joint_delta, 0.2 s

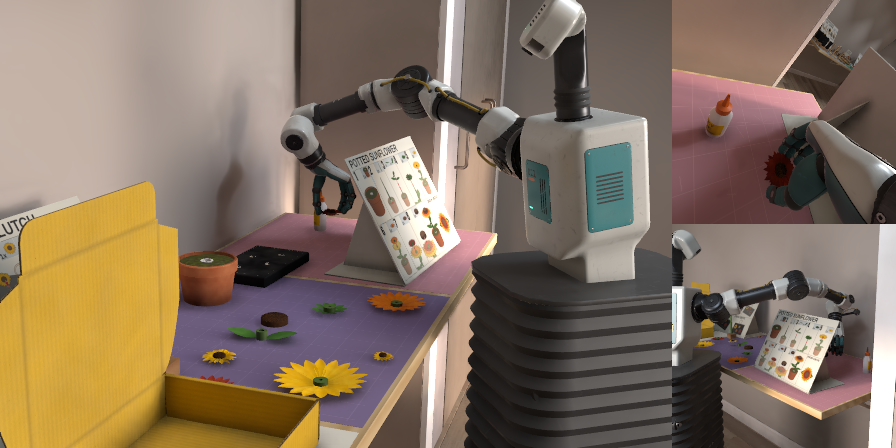R joints -33 116 54 -72 97 -41, 321 -650 88, -1 -1 -100, -98 -19 1, 48, tips 15 11 124, 21 73 125, 4 75 126, -12 68 122, -28 70 109. Torso joints 225. Base. Camera 899 1410 573, -27 -93 -24, -96 27 2

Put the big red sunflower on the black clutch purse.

R499497497499498496485t500506500i500497500m500498500r500500500l500500500 B521550543
